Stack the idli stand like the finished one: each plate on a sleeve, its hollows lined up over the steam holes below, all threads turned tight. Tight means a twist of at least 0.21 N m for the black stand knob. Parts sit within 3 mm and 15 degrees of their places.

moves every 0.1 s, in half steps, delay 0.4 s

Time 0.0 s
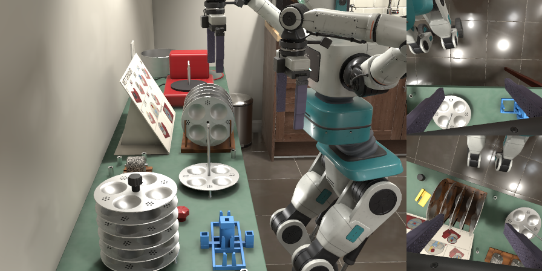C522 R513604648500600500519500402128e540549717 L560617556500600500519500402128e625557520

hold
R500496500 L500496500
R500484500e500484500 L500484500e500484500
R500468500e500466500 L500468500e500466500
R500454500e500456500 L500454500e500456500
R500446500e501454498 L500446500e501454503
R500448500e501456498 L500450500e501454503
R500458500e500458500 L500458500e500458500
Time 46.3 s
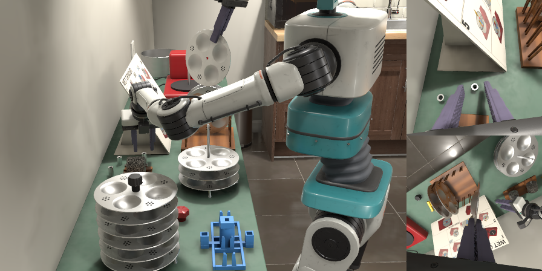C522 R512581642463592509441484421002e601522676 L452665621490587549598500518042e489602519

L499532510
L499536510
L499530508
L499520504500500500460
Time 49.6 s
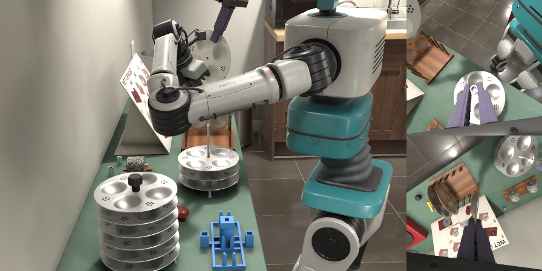C522 R512581642463592509441484421002e601522676 L506619581537586534567500426014e487587489

hold
L500506500
L499514502
L499518502
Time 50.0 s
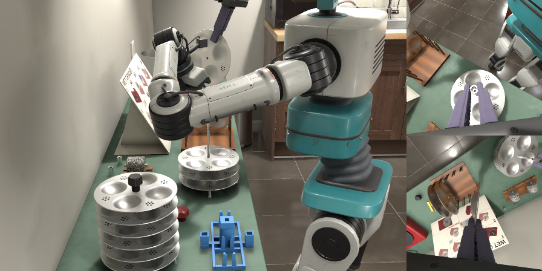C522 R512581642463592509441484421002e601522676 L507623581538586533565500424014e488589488

L498518499
L501526498
L501536498499500502500
L500552500
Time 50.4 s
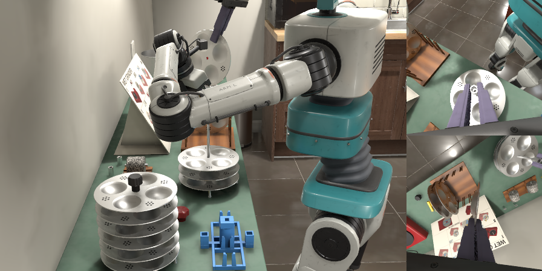C522 R512581642463592509441484421002e601522676 L507625581538586533565500424014e488589488

L500564500
L498568499
L498566499
L500556500
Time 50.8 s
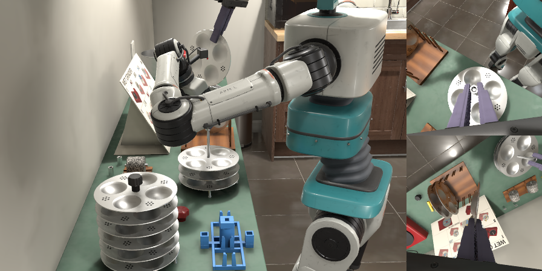C522 R512581642463592509441484421002e601522676 L507631581538587533565501424014e489592487

L500544500
L500530500
L500520500500500500528
hold
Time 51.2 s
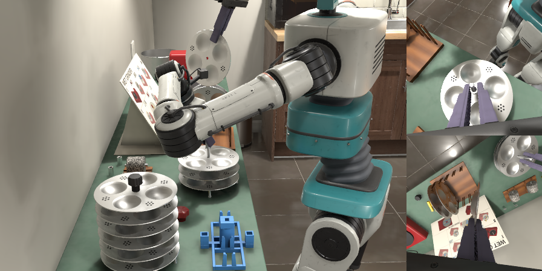C522 R512581642463592509441484421002e601522676 L507646581538587533565500424014e491597485

L500502500
hold
L500498500
L497486497
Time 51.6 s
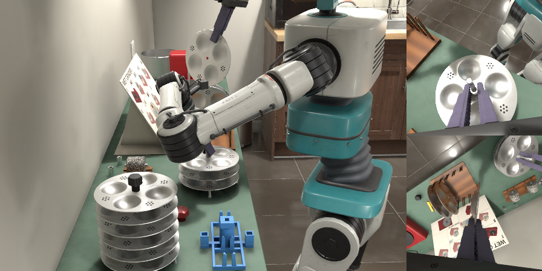C522 R512581642463592509441484421002e601522676 L507652581538587533565500424016e492600485

L494472494
L489458490
L481452487501498498500
L461472477501492496500
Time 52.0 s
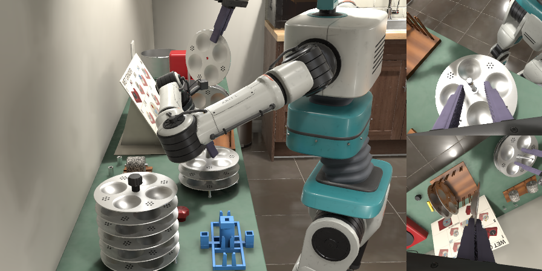C522 R512581642463592509441484421002e601522676 L507651581538587533565500424042e492600485

L436496470502486494500
L411514476503476492500
L391522491504468495500
L385516514503460499500e496496505
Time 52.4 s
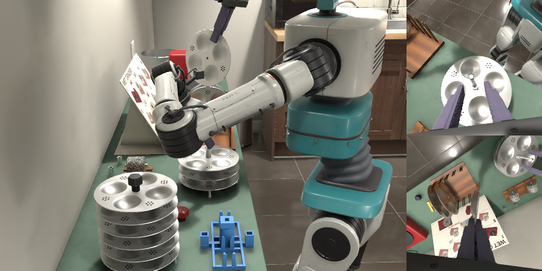C522 R512581642463592509441484421002e601522676 L503643579538586534566500425042e491597484

R500500500 L386508538502452501500
R496504492495498503500 L390502562501448503500
R491512482489496507500 L395502579499446504500
R484524467481494513500 L405504588499444504500
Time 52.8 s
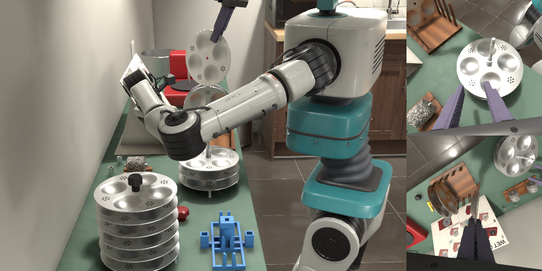C522 R512581642463592509441484421002e601522676 L483646575534584543580498439042e493596479

R478536453471492518500 L410506592499442504500
R472548438461490521500 L414512592499440504500
R468554426456488525500e508560539 L418520588499440504500
R470554420451488528500e507566536 L429536573499444504500
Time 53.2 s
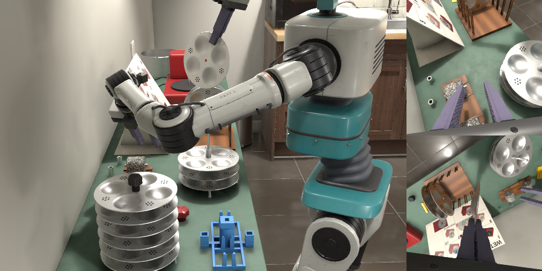C522 R510583639459591503443477421002e601524677 L460646588515584552596499474042e490596488

R474552420451486528500e503572535 L442550554497448503500
R482550422451486528500 L458558532496458501500
R489548425451488528500 L473556518496470499500
R501546429451490526500 L486542510498484499500
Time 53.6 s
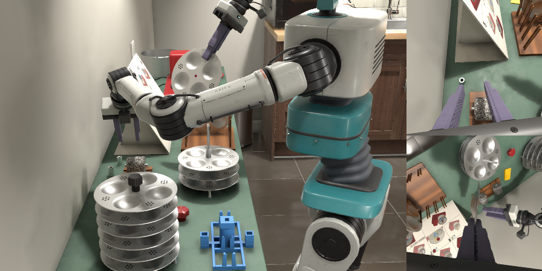C522 R504594625446580474456446428002e602534685 L442650607492585552599500516042e487596505

R513542430452488524500 L495528509499494502500
R530540436452490524500 L499516504
R544538445452492524500e499594508
R558538454458496520500e509590503
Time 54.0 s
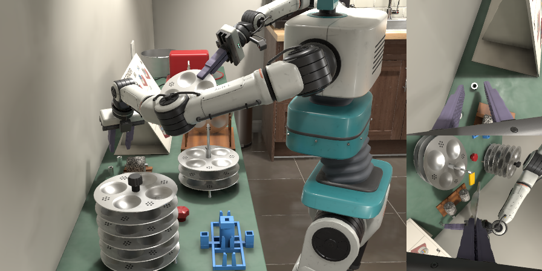C522 R500605609436552444476417450002e602551691 L434662613479587545591499542042e488599518

R561540462464498513500e505576497
R546542477474502508500e499556496
R528542486484504505500
R512536496
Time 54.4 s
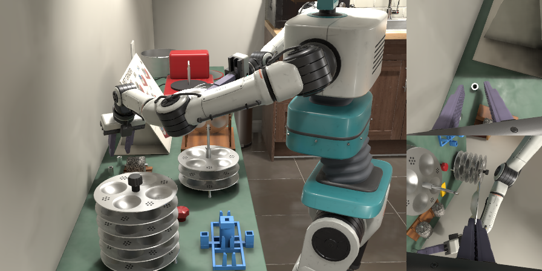C522 R507614596434517427495402482002e601570694 L433665613478587545590500543042e489600520

R504528499498500499500
R500514500
hold
hold
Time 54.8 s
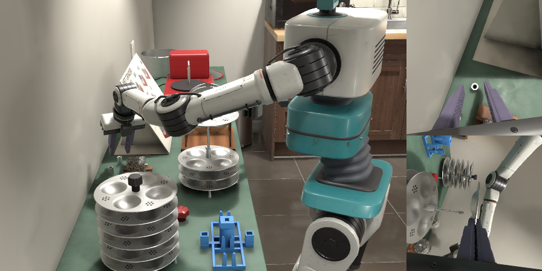C522 R516623592431500427500400500002e601584693 L433665613478587545590500543042e489600520

hold
R498506499497500501500 L499508504
R498516499 L498518506
R498520499 L497532509
R500518500 L497536509
